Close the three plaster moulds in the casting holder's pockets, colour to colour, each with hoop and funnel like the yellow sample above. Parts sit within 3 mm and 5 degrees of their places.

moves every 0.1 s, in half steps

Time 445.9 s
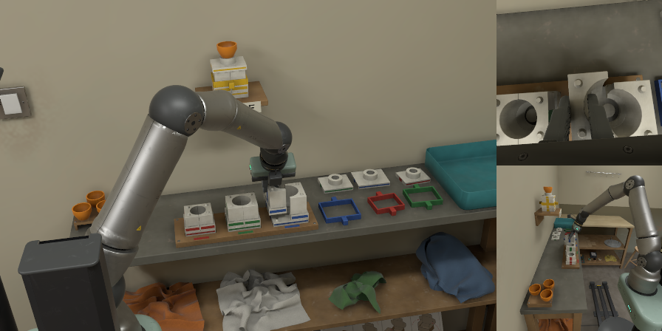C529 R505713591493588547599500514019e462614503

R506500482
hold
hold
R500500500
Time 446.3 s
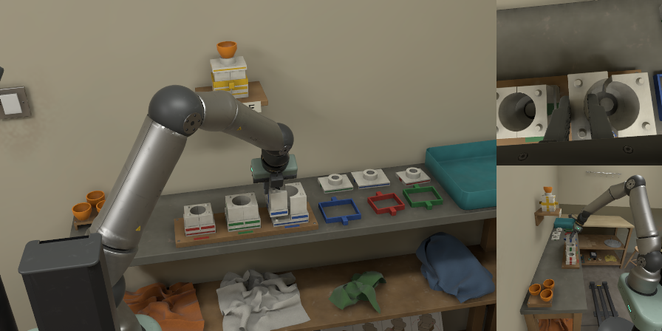C529 R505713590493588547599500514019e462614502

R501502498
R504508501500502500500
R509516501
R509518501501502498500
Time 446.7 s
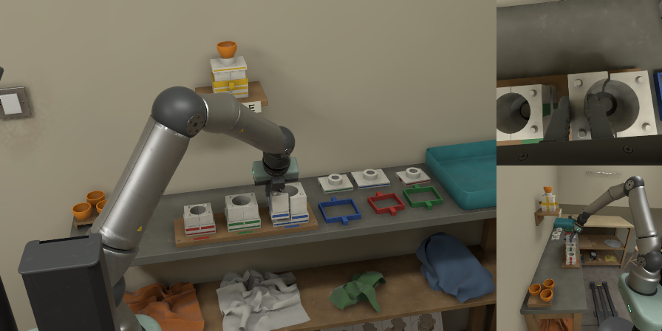C529 R507716590493588547599500513019e463615502

R506514499
R503512500
R503512500
R503508500
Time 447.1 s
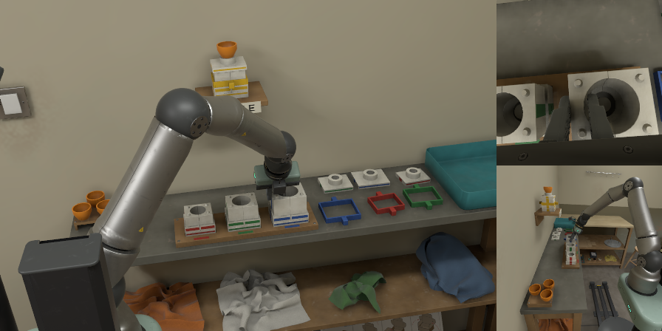C529 R507718590494588547599500513019e465616503

hold
hold
R500500500
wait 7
R500500500500500500511
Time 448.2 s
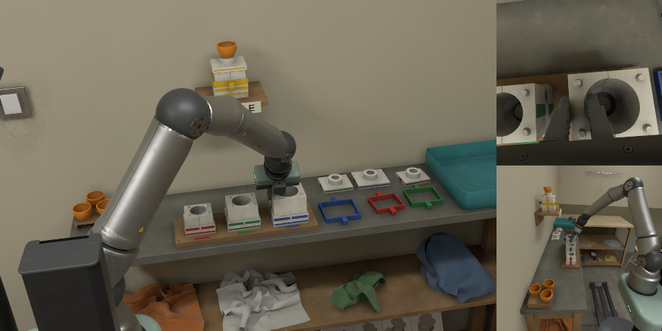C529 R507718590494588547599500513020e465616503

hold
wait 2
R501498498
R501488491
R502474484
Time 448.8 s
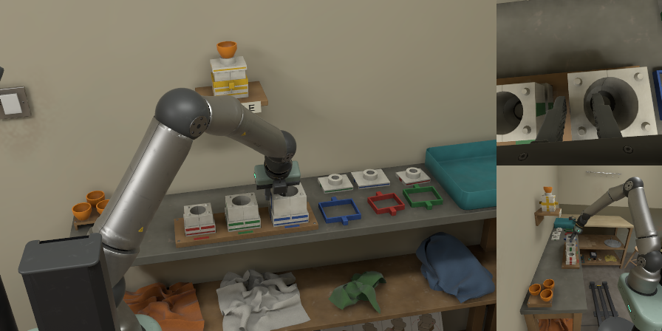C529 R508717589494588547599500513030e464615502

R501462478
R501460478496500499500
R495472484482496497500
R488488493469492495500
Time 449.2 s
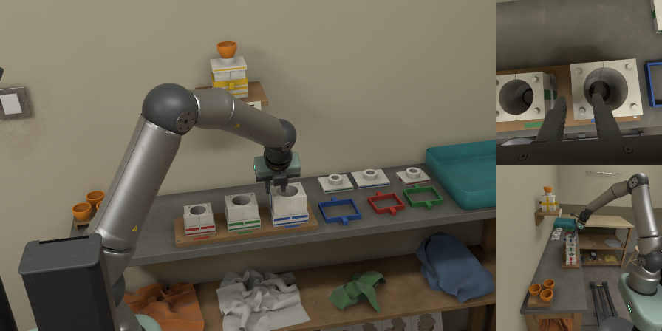C529 R507709584495591542599499514030e459612501

R481500499456492493500
R478504499450492491500
R482504501454492491500
R487502501462492494500
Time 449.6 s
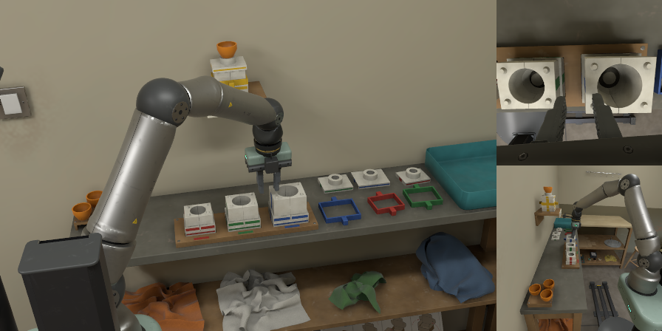C529 R503709584499600510598499521030e455614512

R493502500478496496500
hold
R498500499
hold
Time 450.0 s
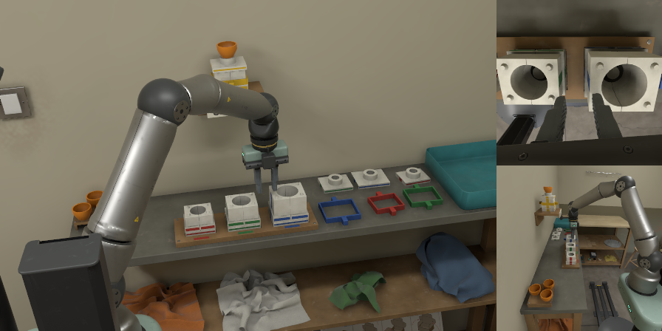C529 R502709584500600500597500522030e454616516

hold
hold
B500497500
B500489500
B500478500
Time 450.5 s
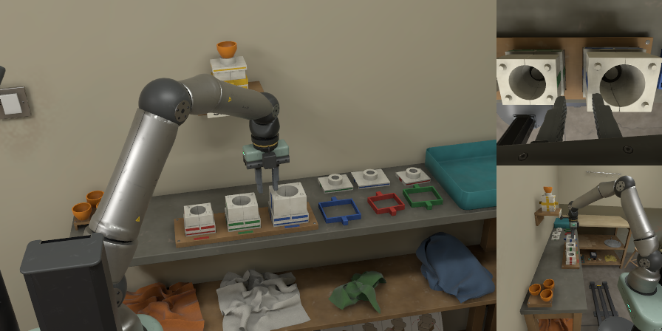C529 R504709585500600500597500522030e456616516

B500467500
B500457500
B501450501
B501443501
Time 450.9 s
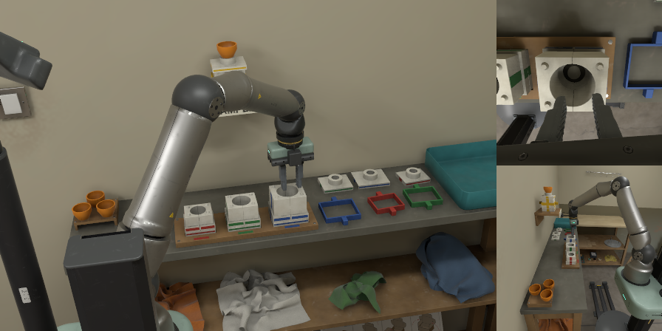C529 R519709586500600500597500522030e473616519

B500439501
B500436500
B501435500
B501435501
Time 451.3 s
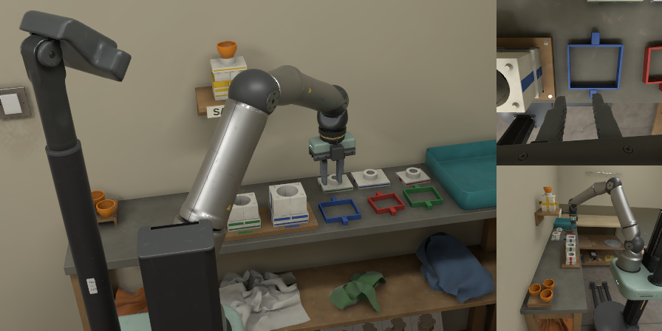C529 R549709591500600500597500523030e501616523

B500438501
B500443500
B500450500
B500457500
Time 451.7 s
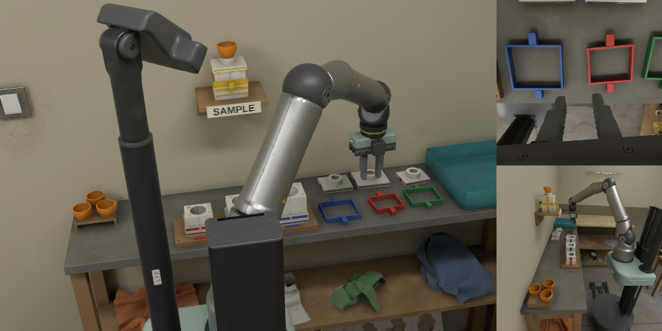C529 R572710594500600500597500523030e527616526

B501466500
B501477501
B500488501
hold
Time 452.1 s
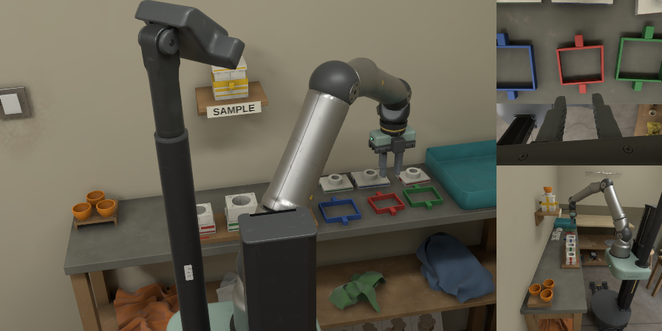C529 R586710596500600500597500523030e538616528

hold
hold
hold
hold
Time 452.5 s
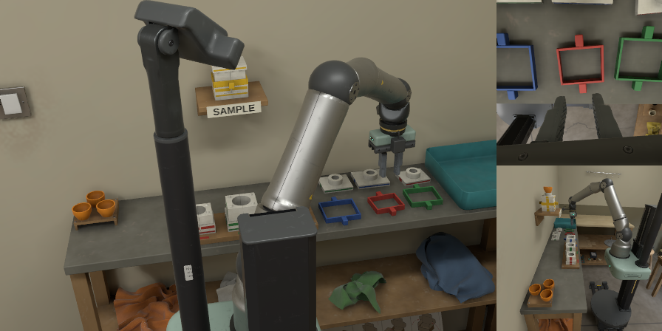C529 R585709597500600500597500523030e537616528

R500500500500500500540
R500500500500500500540
R500500500500500500540
R500500500500500500524
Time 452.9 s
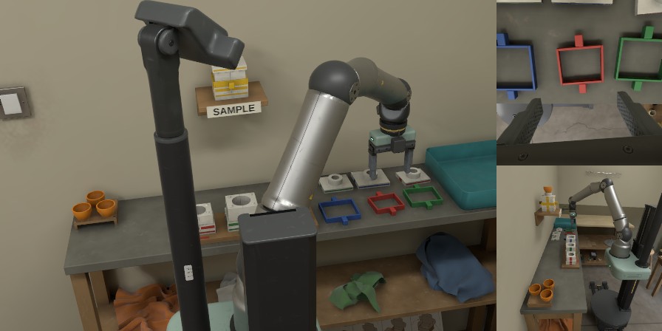C529 R585709597500600500597500523094e538616528

hold
hold
R499506502
R499520504
R500538510
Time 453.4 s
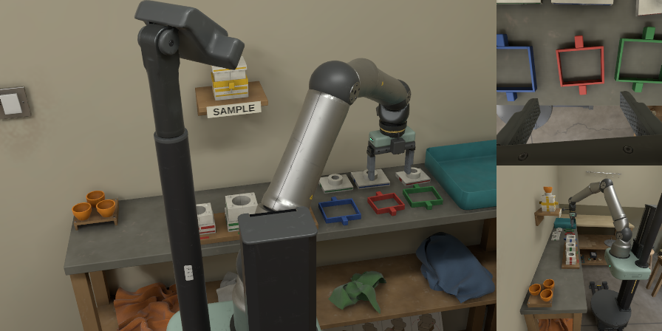C529 R585711597500600500597500523094e538616529

R502556514
R501568516
R500570517
R499564514
